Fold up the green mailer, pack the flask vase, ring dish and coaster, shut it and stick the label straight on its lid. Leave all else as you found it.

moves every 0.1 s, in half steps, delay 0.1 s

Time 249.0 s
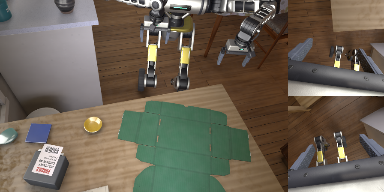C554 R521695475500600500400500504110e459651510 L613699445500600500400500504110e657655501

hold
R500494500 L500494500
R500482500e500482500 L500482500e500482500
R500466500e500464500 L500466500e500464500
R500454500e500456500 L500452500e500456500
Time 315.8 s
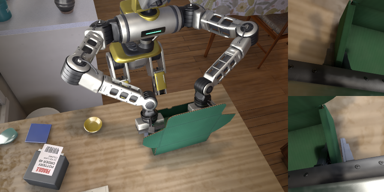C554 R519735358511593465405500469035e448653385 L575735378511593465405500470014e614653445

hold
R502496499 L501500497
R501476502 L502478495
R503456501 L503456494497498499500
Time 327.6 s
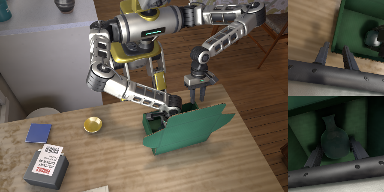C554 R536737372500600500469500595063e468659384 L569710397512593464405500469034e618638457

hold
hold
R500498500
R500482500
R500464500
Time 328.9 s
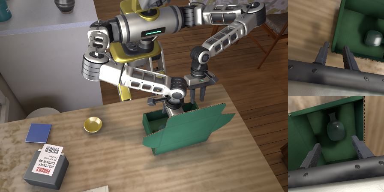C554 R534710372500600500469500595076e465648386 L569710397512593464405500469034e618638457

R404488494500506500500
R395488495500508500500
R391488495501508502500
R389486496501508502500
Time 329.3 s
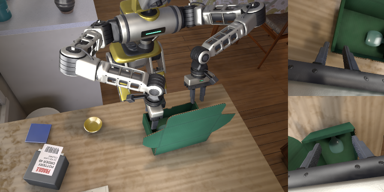C554 R513707371501600499474501597076e446645388 L568710397512593464405500469034e618638457

R389488496500508500500
R389490496500508500500
R388494494501508502500e412518547
R388498494501508502500
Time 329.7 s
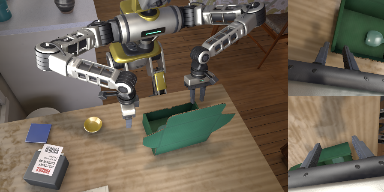C554 R486704370501600499481501598076e419649399 L568710397512593464405500469034e618638457

R389502496501508502500
R389506496501508502500
R390510493501508502500
R390512493501508502500
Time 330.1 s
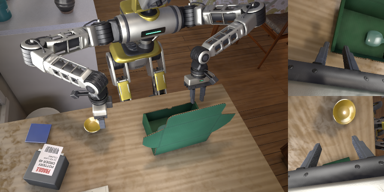C554 R465705369501600500486500599076e406656408 L568710397512593464405500469034e618638457

R390516493501508502500
R391520495500508500500
R391526495500508500500
R391528495499508503500
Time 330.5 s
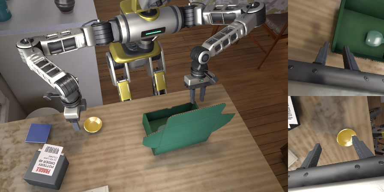C554 R441709368501600500492500600076e396666421 L568710397512593464405500469034e618638457

R393530496499506503500
R395532495501506502500e487536543
R395534495501508502500
R395532495500508500500
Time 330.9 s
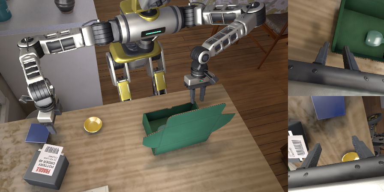C554 R418716367501600500497500600076e391675432 L568710397512593464405500469034e618638457

R402530495498508501500
R418524496499506503500
R452514496
R483504498
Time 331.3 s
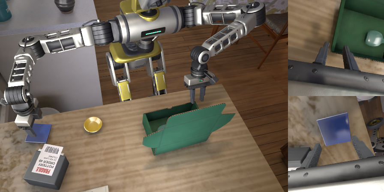C554 R398722366500600500502500600076e389678437 L568710397512593464405500469034e618638457

hold
hold
R502500499500500500534
hold
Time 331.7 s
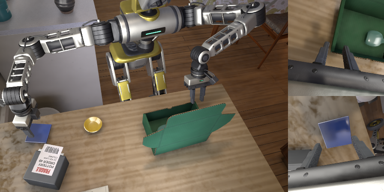C554 R397722366500600500502500600076e389678437 L568710397512593464405500469034e618638457

hold
hold
R500504500
R498526501
R498550501
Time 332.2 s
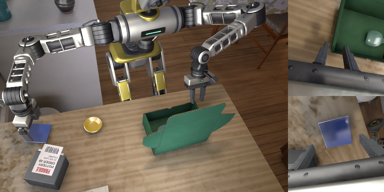C554 R398722366500600500502500600110e389678437 L568710397512593464405500469034e618638457

R498558501e500510504
R498552501
R500540500
R500530500
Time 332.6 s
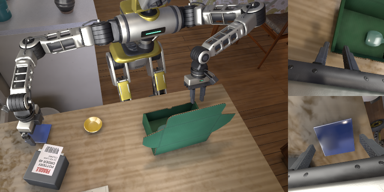C554 R397734366500600500502500600110e389679438 L568710397512593464405500469034e618638457

R500516500
hold
hold
hold
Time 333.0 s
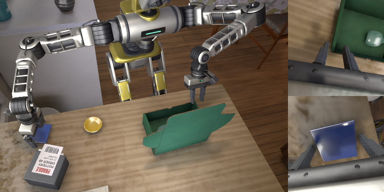C554 R397738366500600500502500600110e389679438 L568710397512593464405500469034e618638457

R500498500500500500472
hold
R500500500
hold
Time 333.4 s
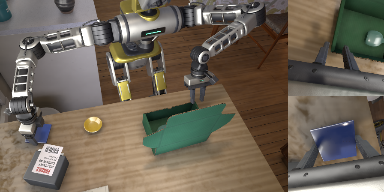C554 R397737366500600500502500600089e389679438 L568710397512593464405500469034e618638457

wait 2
R499484498
R499458498
R502436499
R500428500
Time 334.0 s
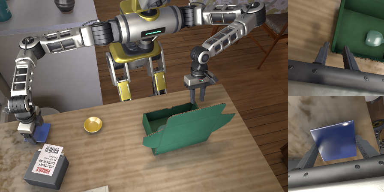C554 R397734366500600500502500600089e389679438 L568710397512593464405500469034e618638457

R500444500
R500474500
hold
hold
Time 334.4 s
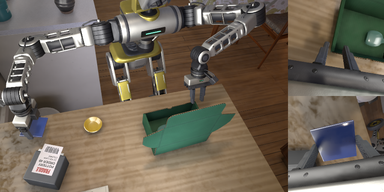C554 R397722366500600500502500600089e389678437 L568710397512593464405500469034e618638457

hold
R507464501 L489500526
R520432503e502498487 L479500554e500484513
R555434505500496500500 L476500565e499480514
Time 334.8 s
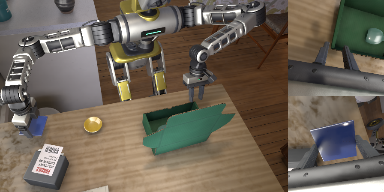C554 R398718366500600500502500600089e389678437 L567710401512593464405500469034e618638458

R584460505500494500500 L477502560
R603482506500494500500 L486500537
R609494510500494500500 L496500514
R612498510499492498500
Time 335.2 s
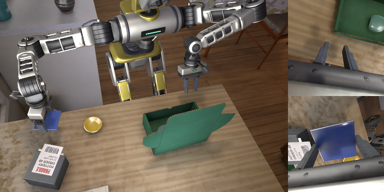C554 R417710368499600500498500600089e390675433 L563710411512592464405500469034e618635460

R614498510501492497500
R613498508501494497500
R613500508500494500500
R614500510500494500500
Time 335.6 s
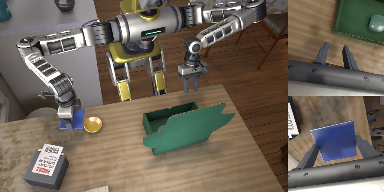C554 R441710370500600500493500600089e393669424 L563710411512593464405500469034e618635460

R614498510501492497500e541452442
R611498509501492497500
R611498509499494498500
R614500510499494498500
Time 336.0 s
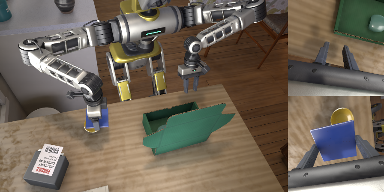C554 R465710372499600500488500599089e403659412 L563710411512593464405500469034e618635460

R614500510499494498500
R613498508499494498500e585460443
R613498508499492498500e593462448
R613498508501492497500e595474454
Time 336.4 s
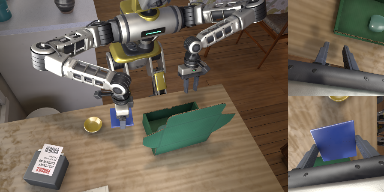C554 R493710374499600500482500598089e424649396 L563710411512593464405500469034e618635460

R613500508502494499500e601480460
R615498507499494498500e605484467
R613498508499494498500e607488475
R613498508499494498500
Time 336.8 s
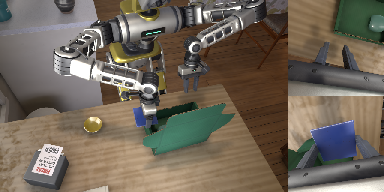C554 R514710376500600500478500597089e441646389 L563710411512593464405500469034e618635460

R613500508499492498500
R614498510499492498500
R611498509499494498500
R613498508499494498500
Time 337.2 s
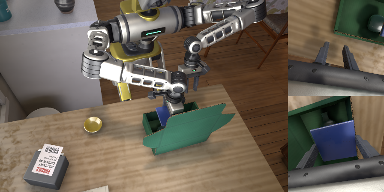C554 R542710378500600500472500596089e471646387 L563710411512593464405500469034e618635460

R606506507499494498500
R573534504499496498500
R538564500
R514582497e521536498
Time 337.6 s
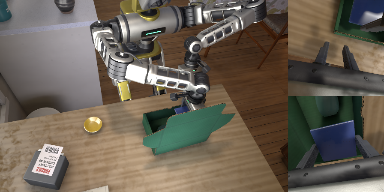C554 R557715380500600500469500595089e486650390 L563710411512593464405500469034e618635460

R504582498500498500500
R499570498
R499556498
R499540498
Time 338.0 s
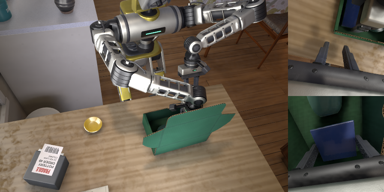C554 R559732380500600500468500595089e489658389 L563710411512593464405500469034e618635460

R500524500
R500510500
R500502500
hold
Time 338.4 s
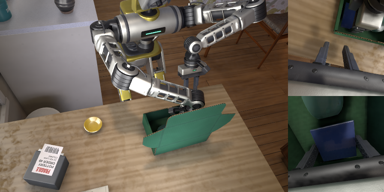C554 R559737380500600500469500595089e490662389 L563710411512593464405500469034e618635460

hold
R500500500500500500512
hold
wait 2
R500490500
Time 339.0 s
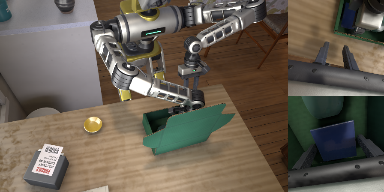C554 R559737380500600500469500595101e490662389 L563710411512593464405500469034e618635460

R500474500
R500458500
R498448501
R500438500
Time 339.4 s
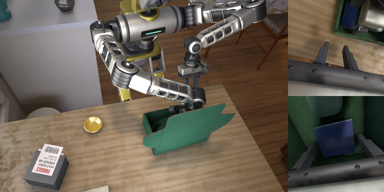C554 R559732380500600500469500595101e489659389 L563710411512593464405500469034e618635460

R500428500
R500424500
R500430500
R482446500500494500500
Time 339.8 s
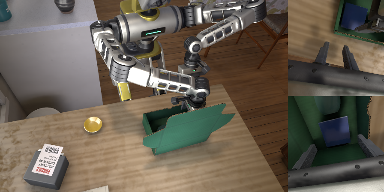C554 R559716380500600500469500595101e488652390 L563710411512593464405500469034e618635460

R454468499500480500500
R431484498500468500500
R422488498500464500500e423484487
R419486498500464500500
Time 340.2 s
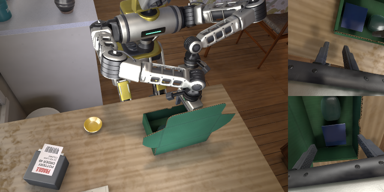C554 R550708380500600500456500590101e478647388 L563710411512593464405500469034e618635460

R420488499501464502500
R419490498501464502500
R420492499501464502500
R420496499501464502500
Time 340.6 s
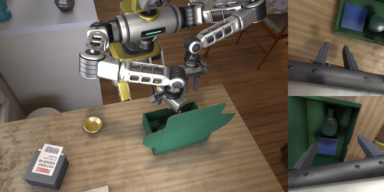C554 R532706379500600500433501574101e460646387 L563710411512593464405500469034e618635460

R419498498500464500500
R419500498500464500500e421508513
R420504499501464502500e425508517
R420508499501464502500e427512521
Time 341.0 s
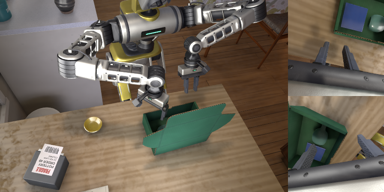C554 R515705379501600500415501553101e443648388 L563710411512593464405500469034e618635460

R419510498501466502500
R421512497500466500500
R422516498500464500500
R420518499499464503500
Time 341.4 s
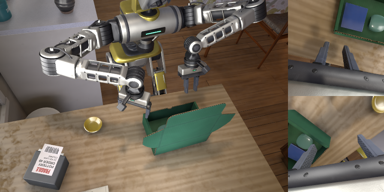C554 R497707378501600500404501529101e426652394 L563710411512593464405500469034e618635460

R420520499499464503500
R419524498500464500500
R419526498500464500500
R420528499501464502500
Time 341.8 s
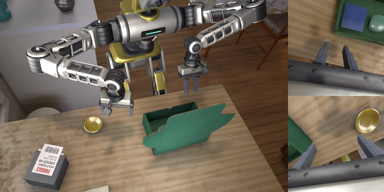C554 R480712378501600500400501502101e411659402 L563710411512593464405500469034e618635460

R420530499501464502500
R422532498500464500500
R427530498498466501500
R445522500499474503500
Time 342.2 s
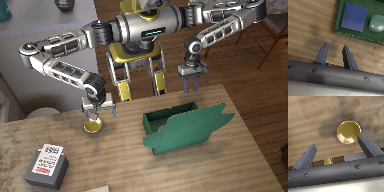C554 R462718378501600500403501474101e400666414 L563710411512593464405500469034e618635460

R475510500
hold
hold
R500500500500500500500
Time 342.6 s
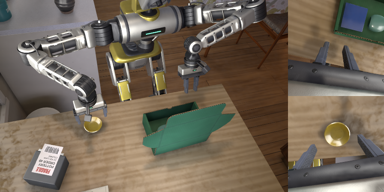C554 R455721378500600500407500464101e396668420 L563710411512593464405500469034e618635460

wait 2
R498526501500500500505
R498550501
R499558503
R499552503
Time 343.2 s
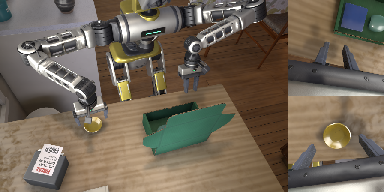C554 R455728378500600500407500463106e396670420 L563710411512593464405500469034e618635460

R500542500
R500530500
R500516500
hold
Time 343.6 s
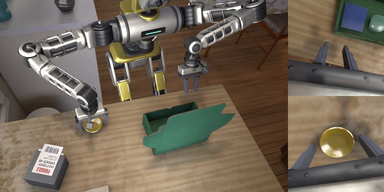C554 R455736378500600500407500463106e396670419 L563710411512593464405500469034e618635460

hold
hold
hold
R500498500500500500466
hold
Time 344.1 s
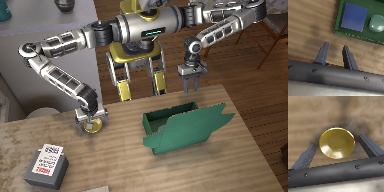C554 R455737378500600500407500463102e396670419 L563710411512593464405500469034e618635460

hold
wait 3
R500496500
R500472500
R500444500
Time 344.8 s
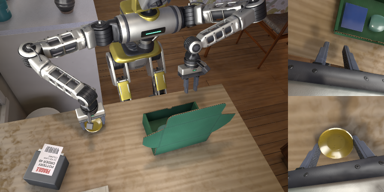C554 R455736378500600500407500463078e396670419 L563710411512593464405500469034e618635460

R500432500
R500436500
R500460500
hold
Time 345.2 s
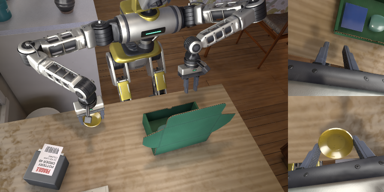C554 R455723378500600500407500463078e396669420 L563710411512593464405500469034e618635460

hold
hold
R509468500500504500500
R521438500500510500500e511478483 Le500500500
